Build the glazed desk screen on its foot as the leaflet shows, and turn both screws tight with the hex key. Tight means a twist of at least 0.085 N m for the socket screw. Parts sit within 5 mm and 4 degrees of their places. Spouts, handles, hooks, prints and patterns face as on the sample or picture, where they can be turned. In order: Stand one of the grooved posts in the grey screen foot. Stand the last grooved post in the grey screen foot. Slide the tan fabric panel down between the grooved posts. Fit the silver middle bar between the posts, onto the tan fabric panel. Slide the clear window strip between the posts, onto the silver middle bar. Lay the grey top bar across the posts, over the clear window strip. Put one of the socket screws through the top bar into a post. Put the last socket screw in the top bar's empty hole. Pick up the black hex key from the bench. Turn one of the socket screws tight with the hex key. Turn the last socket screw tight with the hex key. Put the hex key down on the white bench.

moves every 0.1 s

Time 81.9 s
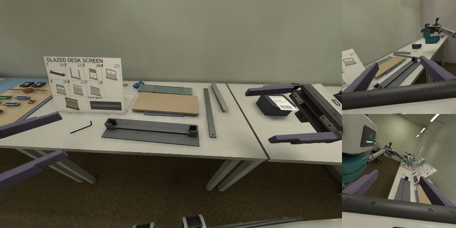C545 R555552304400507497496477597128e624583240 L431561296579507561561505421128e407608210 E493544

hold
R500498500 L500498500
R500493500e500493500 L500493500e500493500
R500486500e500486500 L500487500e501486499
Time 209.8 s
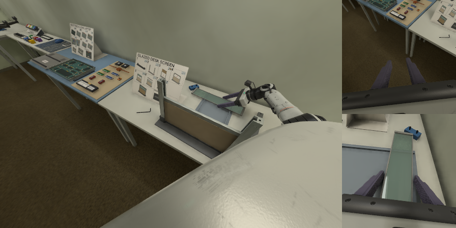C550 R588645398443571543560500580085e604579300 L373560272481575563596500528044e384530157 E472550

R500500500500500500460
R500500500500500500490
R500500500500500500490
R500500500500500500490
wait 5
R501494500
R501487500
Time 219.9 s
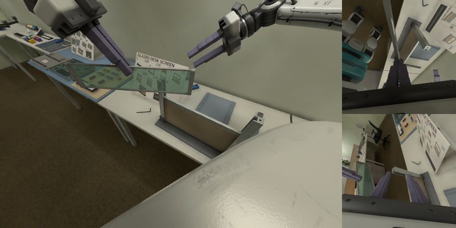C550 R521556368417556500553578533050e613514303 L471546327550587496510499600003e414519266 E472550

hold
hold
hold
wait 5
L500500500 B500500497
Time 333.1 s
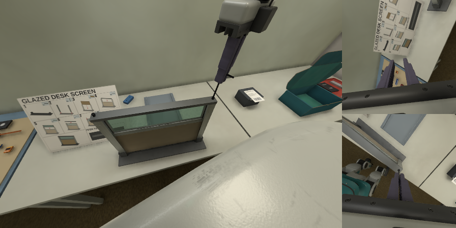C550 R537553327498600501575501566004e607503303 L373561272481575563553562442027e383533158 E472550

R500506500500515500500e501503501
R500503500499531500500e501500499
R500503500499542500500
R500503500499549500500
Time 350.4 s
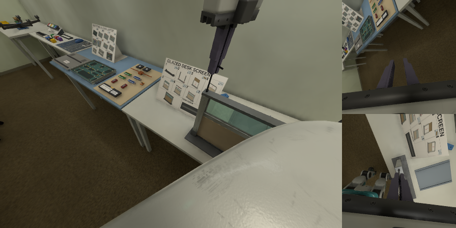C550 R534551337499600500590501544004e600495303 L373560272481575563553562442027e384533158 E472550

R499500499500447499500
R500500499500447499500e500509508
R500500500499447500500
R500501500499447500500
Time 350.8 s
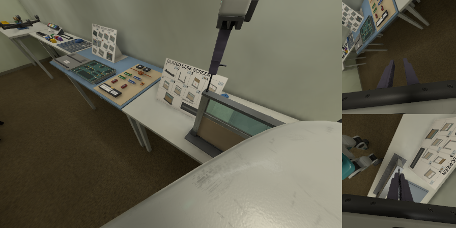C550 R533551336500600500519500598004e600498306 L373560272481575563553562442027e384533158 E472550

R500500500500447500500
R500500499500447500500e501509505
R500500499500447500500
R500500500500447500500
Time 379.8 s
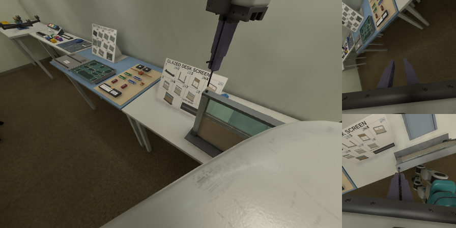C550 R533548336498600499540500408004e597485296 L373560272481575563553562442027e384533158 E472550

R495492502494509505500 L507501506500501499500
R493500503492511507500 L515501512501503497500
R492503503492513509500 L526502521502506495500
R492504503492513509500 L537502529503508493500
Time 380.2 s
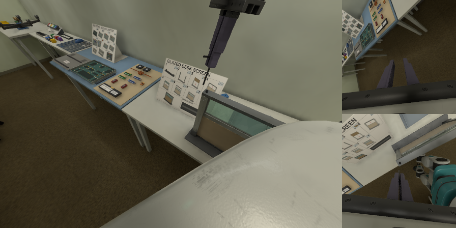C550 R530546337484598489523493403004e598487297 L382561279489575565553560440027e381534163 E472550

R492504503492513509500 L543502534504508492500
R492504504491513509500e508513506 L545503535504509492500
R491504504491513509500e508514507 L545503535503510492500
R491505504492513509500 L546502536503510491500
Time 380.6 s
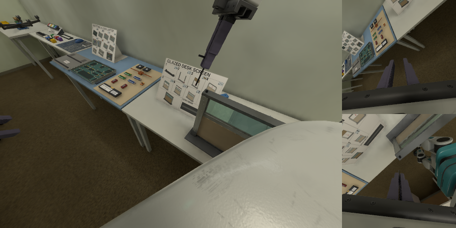C550 R526548339468593481505481402004e601492300 L402562294508572569552556435027e374538178 E472550

R490505505492513509500 L546502536504509491500
R490505505492513508500 L546502535504509491500
R489505506492513508500 L545502535504509491500e497509540
R488505507492513509500 L545502535504509491500
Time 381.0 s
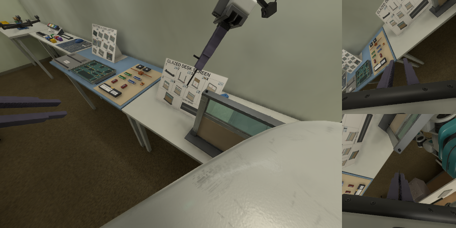C550 R521550342452585478488469406004e604497301 L422563310527566570550553431027e372543197 E472550

R488506509492513509500 L545501534504509492500
R488507510492513509500 L545502534504510492500
R486508511492513509500 L545502534504510491500
R484509512492513509500 L545501534504509491500
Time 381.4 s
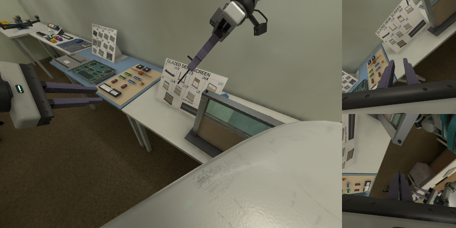C550 R515554346437574478476454414004e606502303 L443564326546557568546550427027e374549216 E472550

R482511514491513509500 L545501534504509492500e514513540
R480513516491513509500 L545501534504509492500e517512539
R477515520492513509500 L545500534504509491500
R475517522492513509500 L544501533504509491500
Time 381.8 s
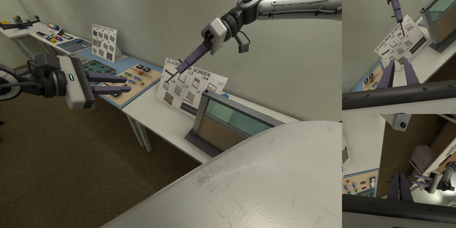C550 R506560354424562483467439428004e605506308 L463564341562547563542548423027e382555235 E472550

R476518522493513509500 L542501532504508492500
R478516520494512508500 L538501530504508493500
R484511515495509506500 L529500522503506494500
R490507509497505504500 L517500513502503496500
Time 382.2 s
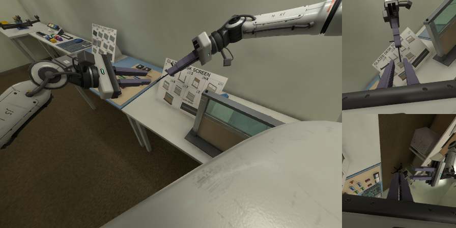C550 R498566362416553490464429439004e601511313 L478565352573537557538548421027e394561249 E472550

R495502504499502502500 L507499506
R499500501500501500500 L502500502501500499500
L500500500
L499500500500500500500
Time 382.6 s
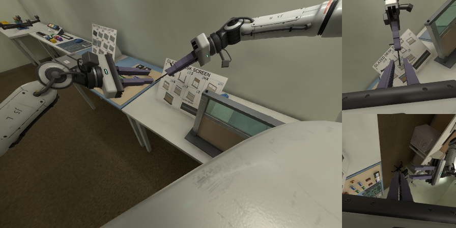C550 R497567362415552491463429440004e601511314 L480565353574536557538548421027e396562250 E472550

hold
hold
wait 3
L502501501
L505502503
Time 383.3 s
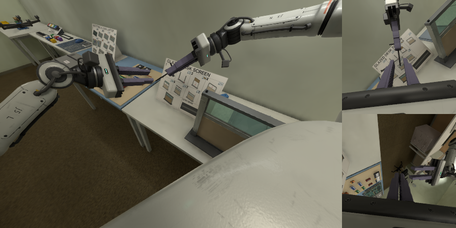C550 R497567362415552491463429440004e601511314 L480565353574536557538548421027e396562251 E472550

L509505507
L513506510501500500500
L515507511501500499500
L515508511
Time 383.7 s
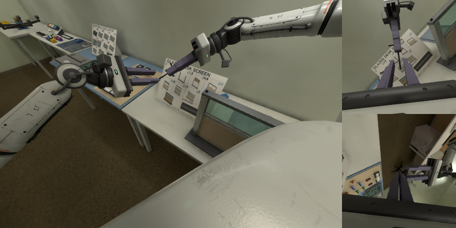C550 R497567362415552491463429440004e601511314 L486568358574535557538548421027e401563254 E472550

L513507509501499500500
L510504507
L506503505
L504501503
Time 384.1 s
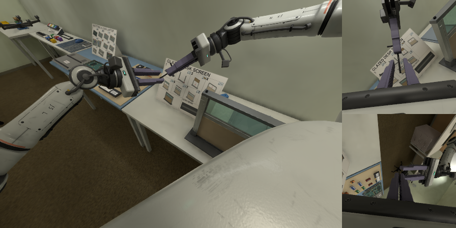C550 R497567362415552491463429440004e601511314 L489570360573535558539549422027e405564257 E472550

hold
L500500501
hold
L500500500500500500473
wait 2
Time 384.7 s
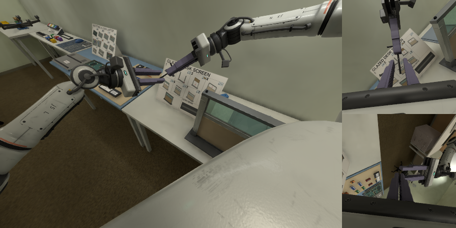C550 R497567362415552491463429440004e601511314 L490570361573535558539549422021e405564257 E472550

hold
hold
hold
R500500500500500500523
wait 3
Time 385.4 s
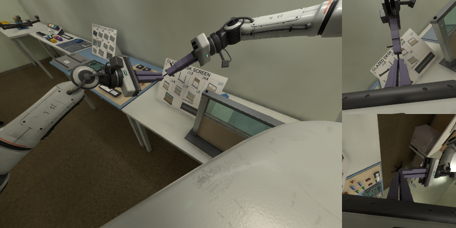C550 R497567362415552491463429440006e601511314 L490570361573535558539549422004e405564257 E472550

hold
hold
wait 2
R503498500
R508495501e507504496
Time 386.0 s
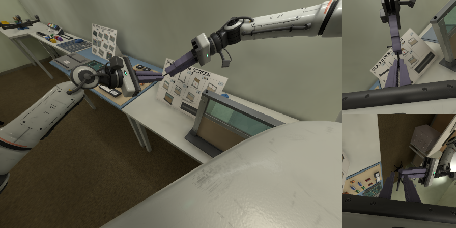C550 R497566362415552491463429440027e601511313 L490570361573535558539549422004e405564257 E472550

R516491502
R522487502 L500500500
R526485503
R529485504
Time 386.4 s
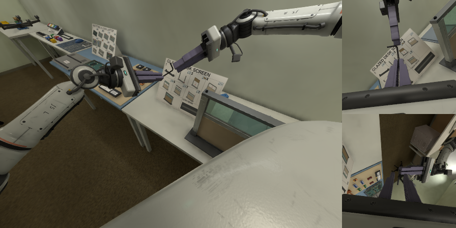C550 R506561363415552491463429440027e607513309 L490570361573535558539549422004e405564257 E472550

R530489507
R528493508
R522497508
R515500506
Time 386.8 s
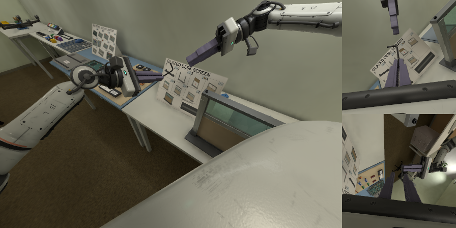C550 R518557367415552491463429440027e610515307 L490570361573535558539549422004e405564257 E472550

R508501503
hold
hold
hold
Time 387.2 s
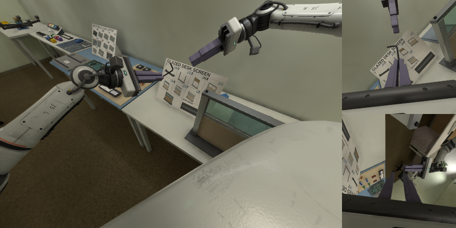C550 R521558367415552491463429440027e610515307 L490570361573535558539549422004e405564257 E472550

B504500495
B516500481
R500501501 B530499463
L501502503 B539498452
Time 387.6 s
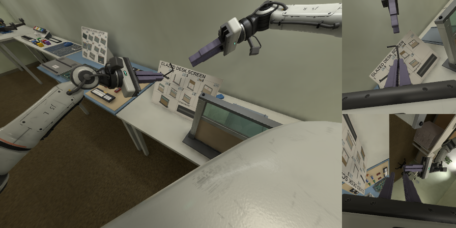C550 R521558367415552491463429440027e610515307 L490570361573535559539549422004e405564254 E472550

R501502502 B540498451
B533499461
B518500479
L499499498
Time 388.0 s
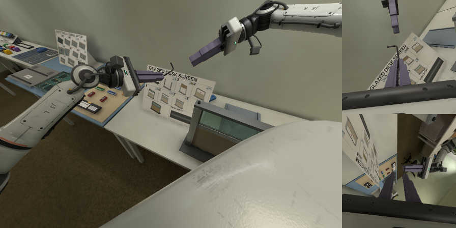C550 R521558367415552490463429440027e611515306 L490570361573535558539549422004e405564257 E472550

R499498498 L499499497
hold
hold
hold
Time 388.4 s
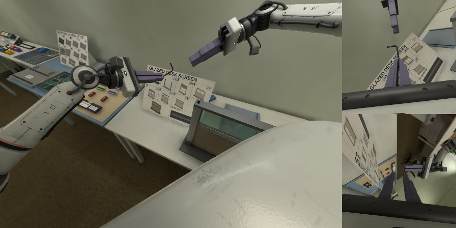C550 R521558368415552491463429440027e610515306 L490570361573535558539549422004e405564257 E472550

L500499500
hold
hold
hold
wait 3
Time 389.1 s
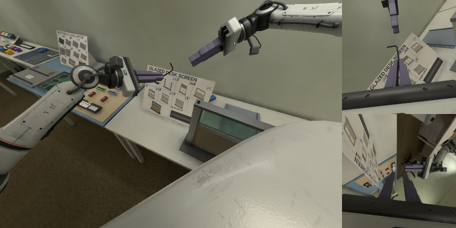C550 R521558368415552491463429440027e610515307 L490570361573535558539549422004e405564257 E472550

L499507497498500501500
L499516494495501503500
L498528489492501505500
L498539485489502507500
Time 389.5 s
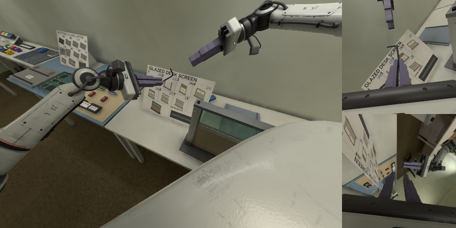C550 R521558368415552491463429440027e610515307 L490577358572542555536545418004e404564257 E472550

L497546482487502509500
L496549480485502510500
L495550480485502510500
L496550480485502510500
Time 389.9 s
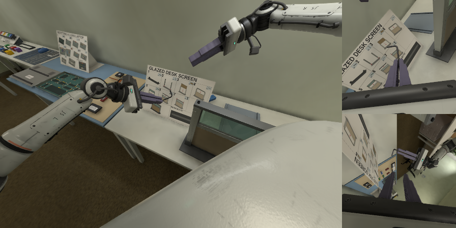C550 R521558368415552491463429440027e610515307 L488598350566562542528531409004e405564257 E472550

L496549479485502510500
L495549479485502510500
L496549479485502510500
L496548480486502509500
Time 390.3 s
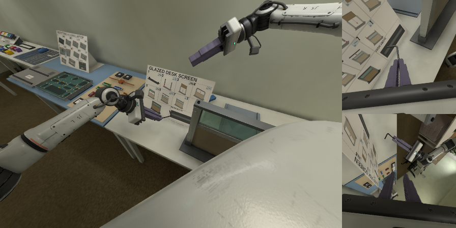C550 R521558368415552491463429440027e610515307 L486620340557579523522513403004e409565260 E472550

L496545483488502508500
L496542486490501507500
L497536491494501505500
L499529495
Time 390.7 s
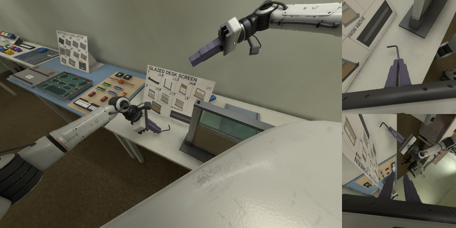C550 R521558368415552491463429440027e610515307 L485639334549587509519500402004e416568262 E472550

L500521499
L500514500500500500500
L500508501
L500504500
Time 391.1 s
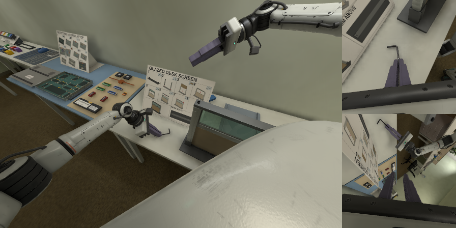C550 R521558368415552491463429440027e610515307 L485646334549587509518500402004e419571262 E472550

L500502500
hold
hold
L500500500499500500520
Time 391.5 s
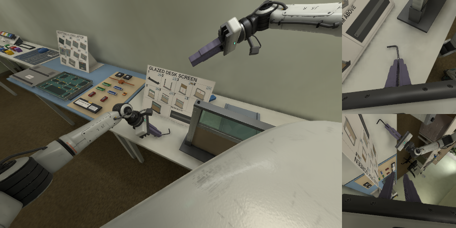C550 R521558368415552491463429440027e610515307 L485646334549587509518500402004e419572262 E472550

hold
hold
hold
hold
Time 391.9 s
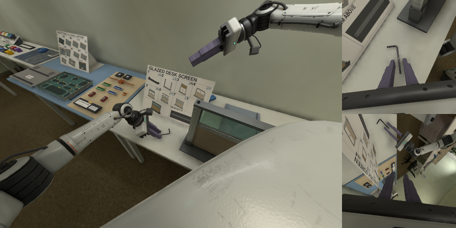C550 R521558368415552491463429440027e610515307 L485646334549587509518499402024e419572262 E472550

hold
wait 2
L499496500
L497491499
L494484499
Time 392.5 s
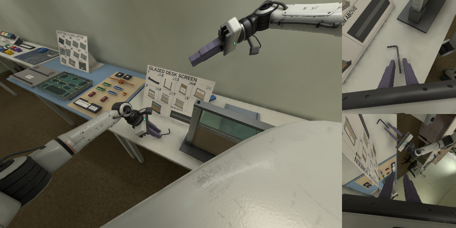C550 R521558368415552491463429440027e610515307 L484645334549587509519499402024e418571262 E472550

L492477499
L490472498
L490470497500500500500
L490472498
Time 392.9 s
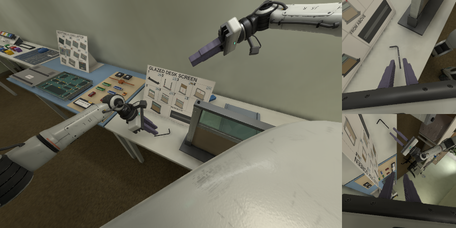C550 R521558368415552491463429440027e610515307 L480633333548587509519500402024e411565261 E472550

L491475498500500500500
L493482498
L496488500
L499495500
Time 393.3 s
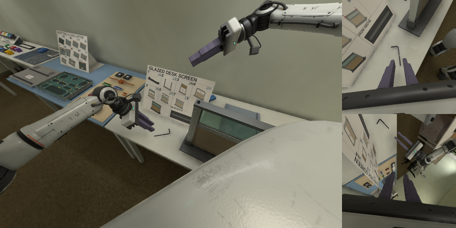C550 R521558368415552491463429440027e610515307 L477625332548587509519500402024e408561260 E472550

hold
L500500500
hold
hold
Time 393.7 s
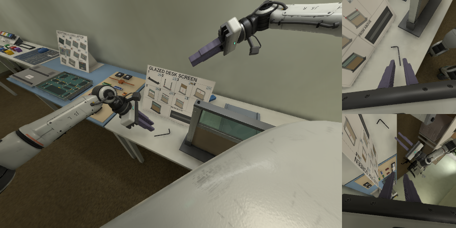C550 R521558368415552491463429440027e610515307 L477624332548587509519500402024e408561260 E472550

hold
hold
hold
hold
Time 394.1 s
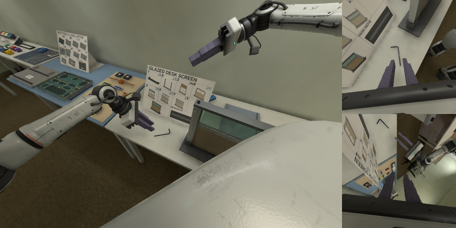C550 R521558368415552491463429440027e610515307 L477624332548587509519500402024e408561260 E472550

done
